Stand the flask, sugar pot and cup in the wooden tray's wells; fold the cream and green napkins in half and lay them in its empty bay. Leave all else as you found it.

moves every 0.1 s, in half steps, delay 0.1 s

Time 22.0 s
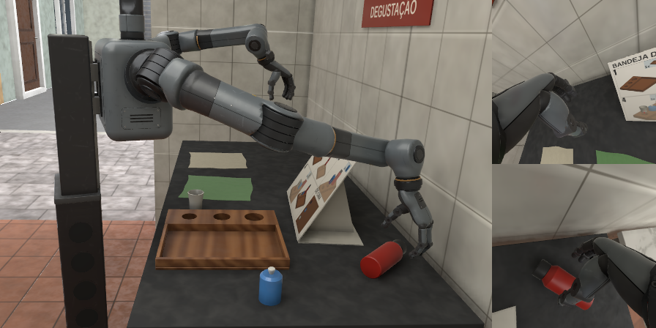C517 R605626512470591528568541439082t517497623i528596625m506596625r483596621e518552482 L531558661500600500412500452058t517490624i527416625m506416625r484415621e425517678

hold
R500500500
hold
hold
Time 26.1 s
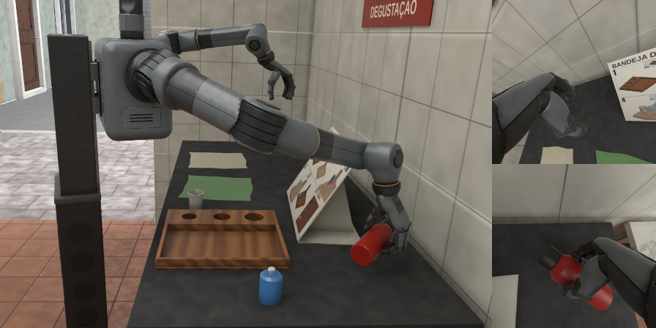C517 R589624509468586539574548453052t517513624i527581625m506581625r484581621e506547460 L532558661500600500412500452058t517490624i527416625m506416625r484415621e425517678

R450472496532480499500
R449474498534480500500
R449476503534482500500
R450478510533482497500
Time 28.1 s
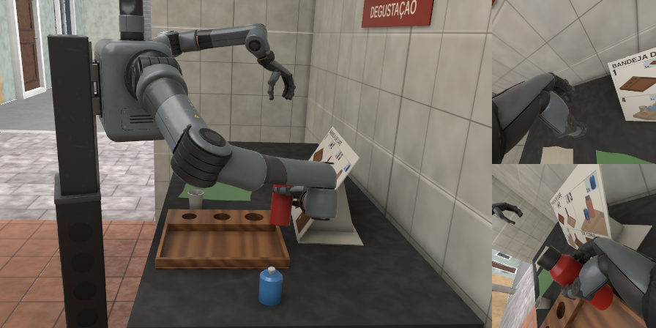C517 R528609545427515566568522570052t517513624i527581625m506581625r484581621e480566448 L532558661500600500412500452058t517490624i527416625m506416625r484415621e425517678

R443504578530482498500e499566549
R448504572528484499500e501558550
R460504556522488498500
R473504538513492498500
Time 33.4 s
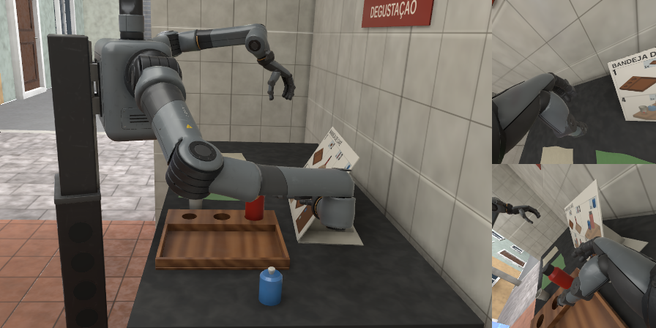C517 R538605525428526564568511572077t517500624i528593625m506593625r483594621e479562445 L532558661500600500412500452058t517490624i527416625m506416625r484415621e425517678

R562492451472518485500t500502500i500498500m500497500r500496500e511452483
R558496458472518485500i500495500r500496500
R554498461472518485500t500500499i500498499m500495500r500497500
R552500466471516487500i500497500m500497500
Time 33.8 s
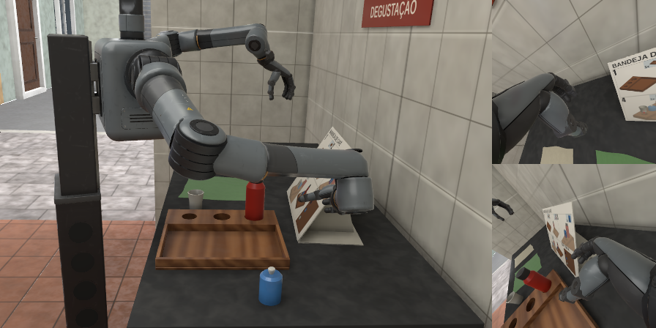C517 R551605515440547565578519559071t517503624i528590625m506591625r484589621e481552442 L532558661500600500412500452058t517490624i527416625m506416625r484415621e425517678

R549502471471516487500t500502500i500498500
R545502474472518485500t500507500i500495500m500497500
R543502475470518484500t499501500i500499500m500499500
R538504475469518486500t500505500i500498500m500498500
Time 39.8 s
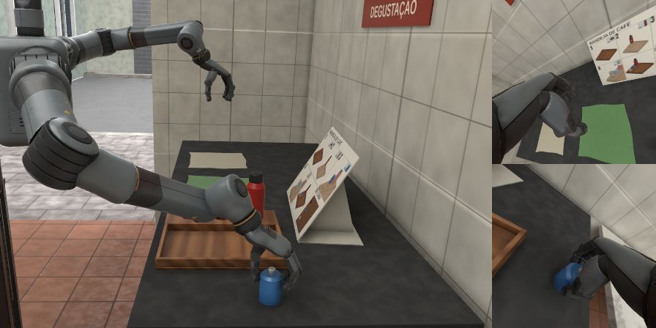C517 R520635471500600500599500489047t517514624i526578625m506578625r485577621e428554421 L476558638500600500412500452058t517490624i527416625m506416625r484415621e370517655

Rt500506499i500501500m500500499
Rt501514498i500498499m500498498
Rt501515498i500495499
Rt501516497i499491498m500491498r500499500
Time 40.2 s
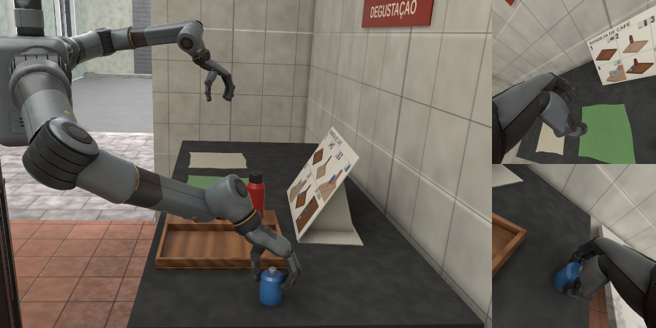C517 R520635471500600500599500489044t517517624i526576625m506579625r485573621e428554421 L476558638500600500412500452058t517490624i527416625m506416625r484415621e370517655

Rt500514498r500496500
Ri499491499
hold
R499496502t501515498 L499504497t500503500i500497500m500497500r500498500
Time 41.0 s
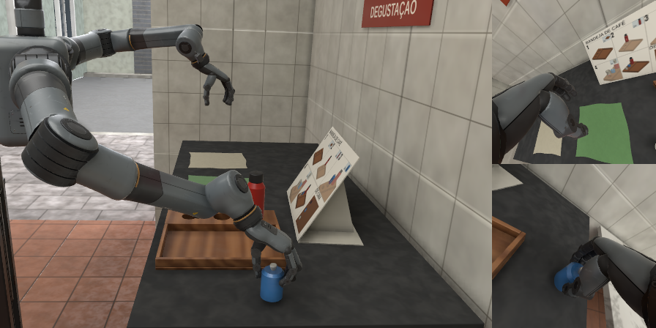C517 R520631471500600501599500489043t517516624i526574625m506578625r485569621e428552420 L475563634500600500411500455067t517495624i527412625m506411625r484411621e369518655

R500478500e505476496 L480580440500516500500
Re506490501 L480582440500516500500
L480582440500516500500
L480580440500514500500
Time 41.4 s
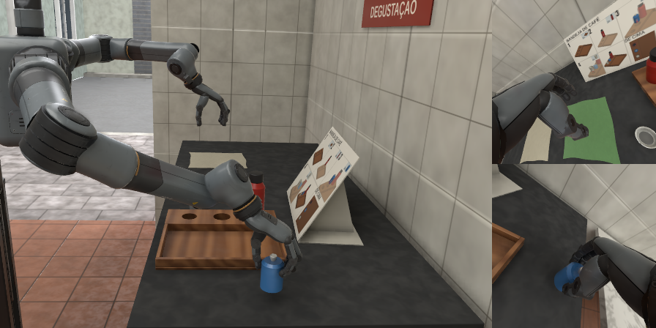C517 R520626471500600501599500489043t517516624i526574625m506578625r485569621e429548419 L470582620500600501406500467068t517496624i527411625m506411625r484411621e369525656

L479582441500514500500
L479584441498514499500
L480584444498514499500
L481584445500514500500
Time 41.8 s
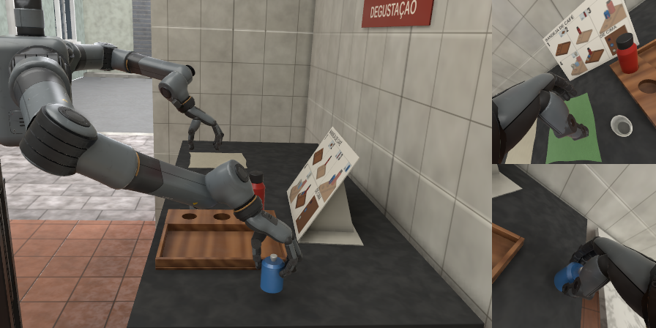C517 R520627471500600501599500489043t517516624i526574625m506578625r485569621e429548419 L466598609500600500403500476068t517496624i527411625m506411625r484411621e371531655

L483582450500514500500
L487572457500512500500
L489554469500508500500
L493534483
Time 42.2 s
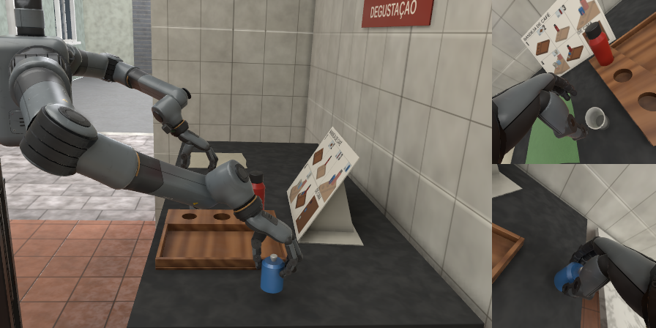C517 R520627471500600500599500489043t517516624i526574625m506578625r485569621e429548419 L462616598500600500401500485068t517496624i527411625m506411625r484411621e375540654

L496520491500502500500
L498510495500502500500
L499504497
hold
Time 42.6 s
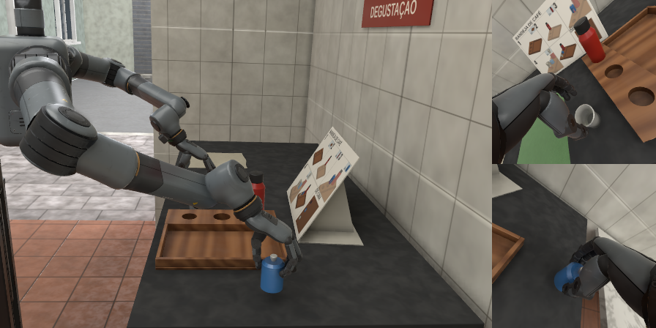C517 R520627471500600500599500489043t517516624i526574625m506578625r485569621e429548419 L461621596500600500401500488068t517496624i527411625m506411625r484411621e377543652

hold
L500518500
L501538498
L501550498
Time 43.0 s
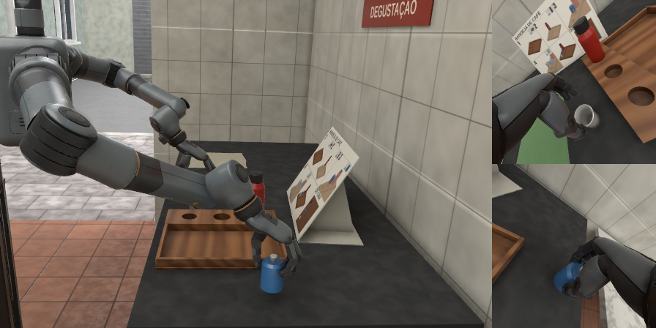C517 R520627471500600501599500489043t517516624i526574625m506578625r485569621e429548419 L462623595500600500401500488068t517496624i527411625m506411625r484411621e377544652

L500550500t500497500i500502500m500503500r500503500
L500544500i500501500m500501500
L500536500t500493500i500504500m500502500
L500520500t500499500i500501500
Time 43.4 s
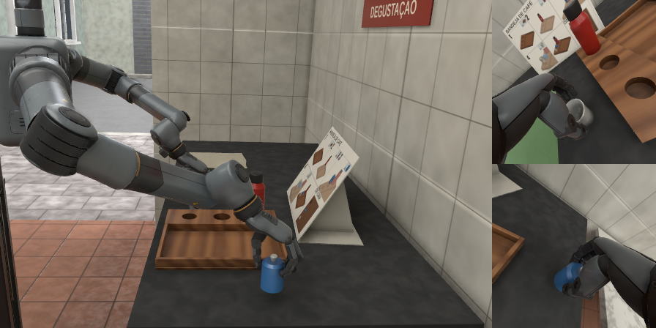C517 R520627471500600501599500489043t517516624i526574625m506578625r485569621e429548419 L462634595500600500401500488065t517494624i527412625m506412625r484413621e378551650

Lt500495500i500503500m500502500
Lt500501500i500501500m500501500
Lt500498500i500502500m500503500r500503500
Lt500494500i499507500m500508500r501508500
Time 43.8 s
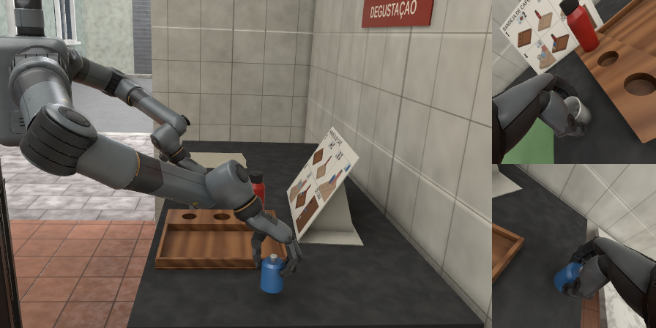C517 R520627471500600500599500489043t517516624i526574625m506578625r485569621e429548419 L462636595500600500401500488060t517490624i527415625m506414625r484413621e378551650

Lt500489500i499512500m500512500r501512500
Lt500489500i499512500m500512500r501512500
Lt500490500i499512500m500512500r501512500
Lt500502500i500501500m500501500r500505500
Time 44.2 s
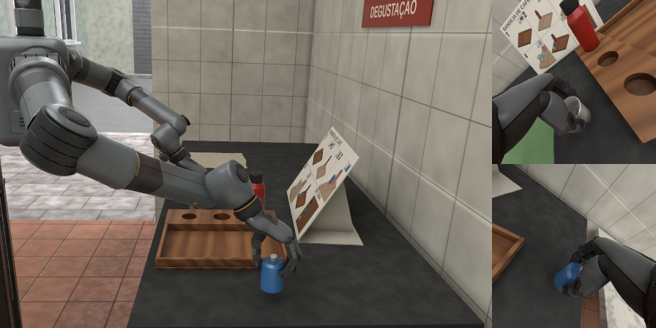C517 R520627471500600501599500489043t517516624i526574625m506578625r485569621e429548419 L462636595500600500401500488041t517484624i526427625m506425625r485428621e378551650

Lt500495499i500501499m500501499r500503500
Lt501489498i500503499m500501498
Lt501485498i500506499m500503499
Lt501487498m500504499
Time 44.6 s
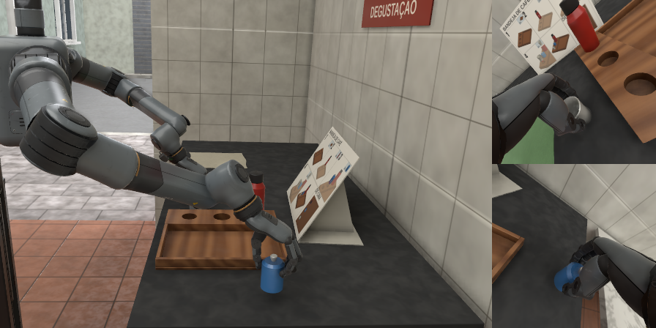C517 R520627471500600500599500489043t517516624i526574625m506578625r485569621e429548419 L462636595500600500401500488041t517482624i526426625m506424625r485431621e378551650

Lt501487498i499509499m500507499r500502500
Lt501489499i499508499
Lt501491499i500506499
R495498502 L500496500m500506499
R475496514500498500500 L500474500m500505499
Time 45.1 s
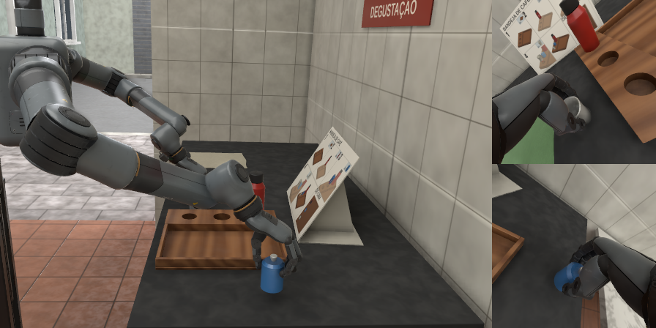C517 R520627471500600501599500489043t517516624i526574625m506578625r485569621e429548419 L462636595500600500401500488040t517483624i526427625m506424625r486433621e378551650

R449492528500496500500 L501446503
R427488545500492500500 L503424515
R417482558500490500500 L507412529
R418478565500490500500 L514406541t501488498i500506499
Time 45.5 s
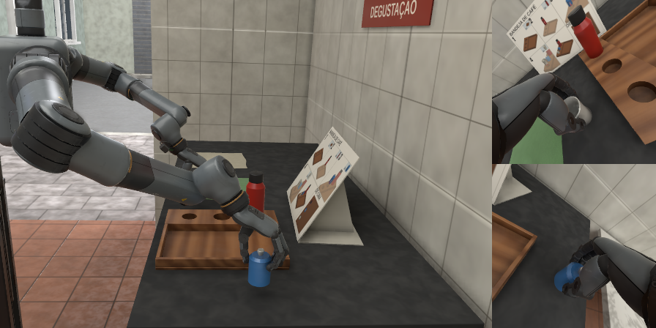C517 R511625477500600501600500492043t517516624i526574625m506578625r485569621e426546417 L462626596500600500401500488040t517483624i526427625m506424625r486433621e377546652

R423474570500492500500e498498499 L518406548t501487498i500507499m500506499
R430472576499492502500 L520408549t501486497
R437470582499490502500 L520410549m500506498
R442472585500490500500 L514426541i499508498
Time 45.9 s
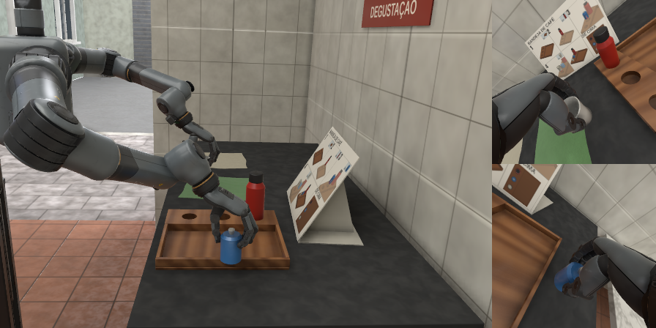C517 R493619495501600500600499499043t517516624i526574625m506578625r485569621e426548418 L466603607500600500401500488040t517482624i526427625m506424625r486433621e371531655

R449470588502490501500 L511444531m500507498
R457472595502490501500e536558544 L507468517
R464476599499490502500e544562557
R472482601499490502500e546566572
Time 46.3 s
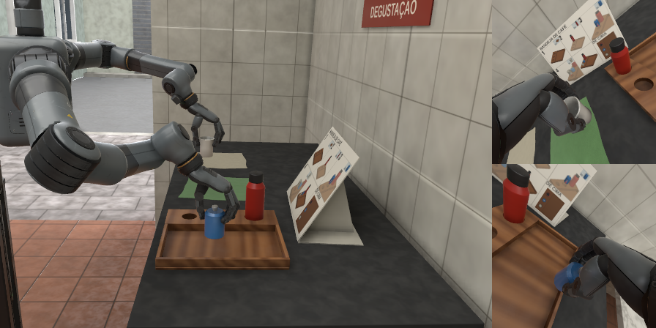C517 R483614512501600501600499505043t517516624i526574625m506578625r485569621e430558423 L468593613500600500401500488040t517482623i526428625m506425625r486433621e369527656

R479486604500490500500e545562582
R488496604500490500500e546554589
R496502606502490501500e543544595
R506514605502490501500e537534594
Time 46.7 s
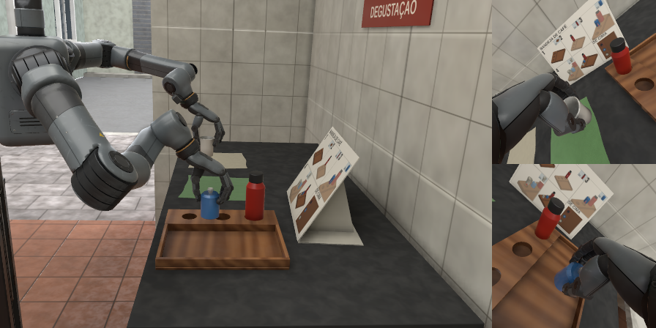C517 R479611534500600500599500513043t517516624i526574625m506578625r485569621e441571441 L469593613500600500401500488040t517482623i526428625m506425625r486433621e369527656

R512522601500490500500t502516498m500492499e530526593
R516530594500490500500e523520585
R520532583503492499500e516514572
R517526558e509508552
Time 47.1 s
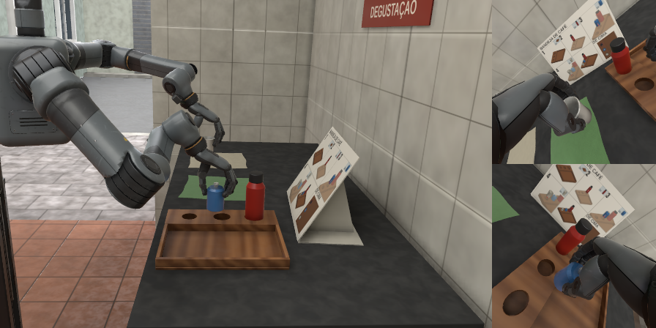C517 R482616557500600500598500520043t517516624i526574625m506578625r485569621e448577461 L469593613500600500401500488040t517482623i526428625m506425625r486433621e369527656

R513518536503498499500 L498498499
R509512518
R504506509500498500500
hold
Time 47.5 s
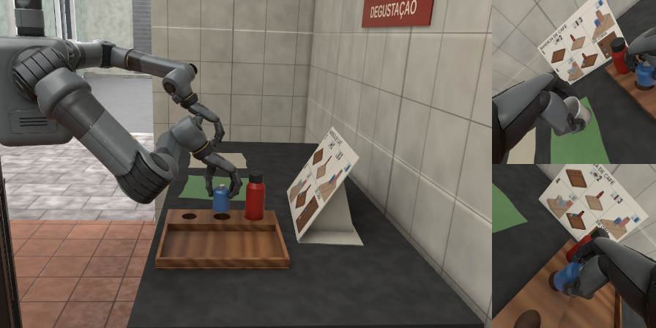C517 R485620566500600501597500522043t517516624i526574625m506578625r485569621e450578470 L468593613500600500401500488040t517482623i526428625m506425625r486433621e369527656

R500500500
hold
hold
hold
R502514501
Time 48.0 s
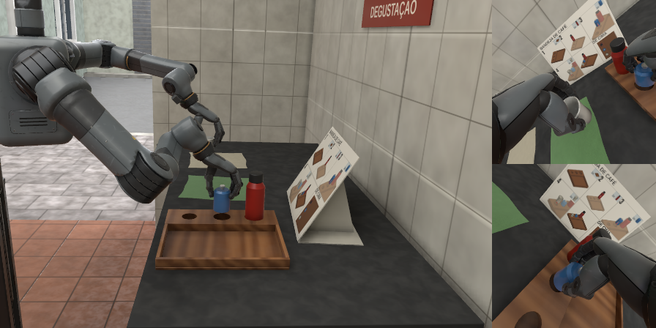C517 R485621567500600500597500523043t517516624i526574625m506578625r485569621e450578470 L468593613500600500401500488040t517482623i526428625m506425625r486433621e369527656

R503528504
R501528503
R499518502
R500514500
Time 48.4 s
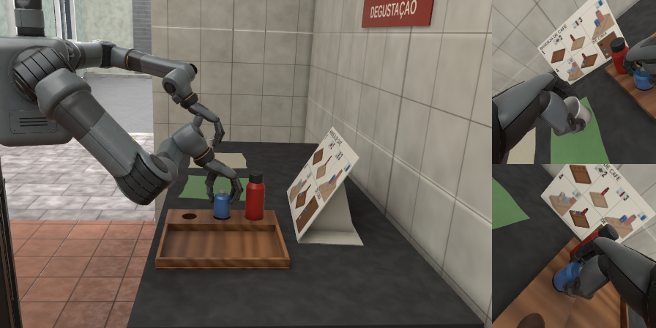C517 R486626567500600500597500523043t517516624i526574625m506578625r485569621e448580471 L469593613500600500401500488040t517482623i526428625m506425625r486433621e369527656

R498514499
R498514499
R500512500
R500508500
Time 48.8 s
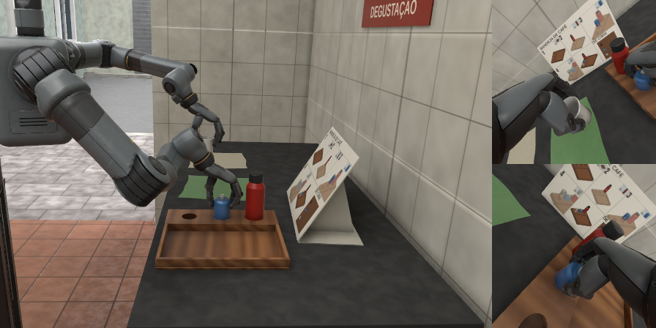C517 R486629567500600500597500523043t517516624i526574625m506578625r485569621e448581471 L468593613500600500401500488040t517482623i526428625m506425625r486433621e369527656

hold
hold
hold
R500506500
R500514500
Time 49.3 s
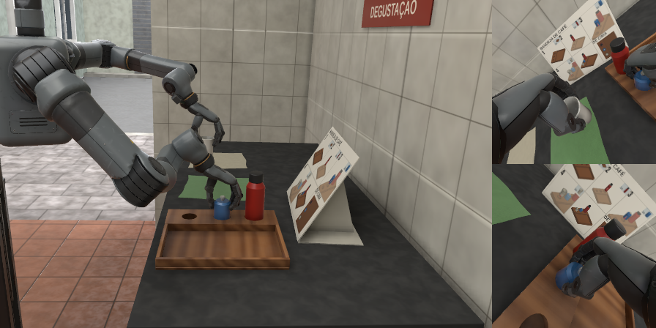C517 R486630567500600500597500523043t517516624i526574625m506578625r485569621e448581471 L468593613500600500401500488040t517482623i526428625m506425625r486433621e369527656

R498514499
R501510498t500512498i500494499m500494498
Rt500504500i500498500m500498500
Rt500499500i500501500m500501500r500501500
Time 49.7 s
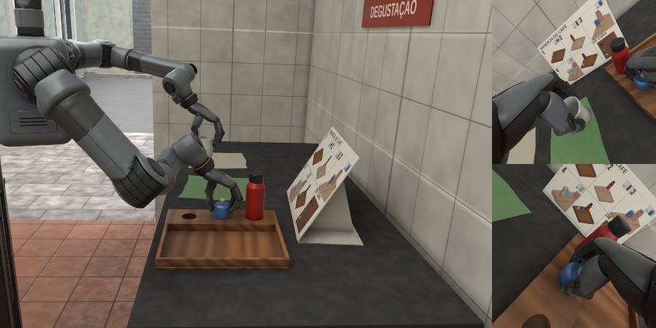C517 R486633567500600500597500523044t517516624i526574625m506578625r485569621e447582471 L468593613500600500401500488040t517482623i526428625m506425625r486433621e369527656

Rt500499500i500502500m500502500r500502500
Rt500499500i500502500m500502500r500503500
R500502500t500498500i500503500m500503500r500503500
Rt500496500i500505500m500504500r499506500
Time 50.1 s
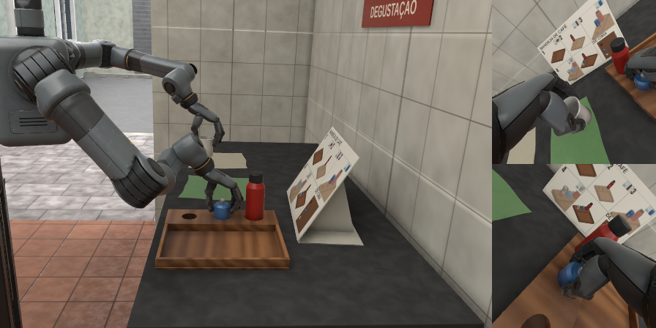C517 R486633567500600500597500523048t517514624i526576625m506580625r485572621e447582471 L468593613500600500401500488040t517482623i526428625m506425625r486433621e369527656

Rm500502500r499509500
Rt500499500r499508500
hold
R498496499t500498500i500503500m500502500r500505500
